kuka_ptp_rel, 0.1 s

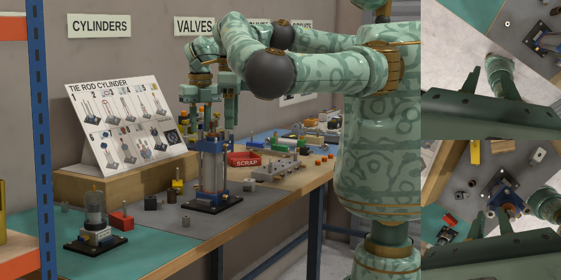R joints 109 -6 -111 58 143 -94 138, 521 51 227, 0 0 -100, -77 -64 0, 27. L joints 94 62 -73 126 147 -130 119, 366 264 285, 0 -1 -100, 12 -99 1, 44. Torso joints 384. Base. Camera -17 1530 506, 32 -93 -20, -95 -33 0

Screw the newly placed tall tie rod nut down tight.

R: PTP_REL {A1 -0.02, A2 -0.04, A3 0.01, A4 -0.08, A5 0.01, A6 -0.03, A7 -0.01}
R: GRIP(31.9)
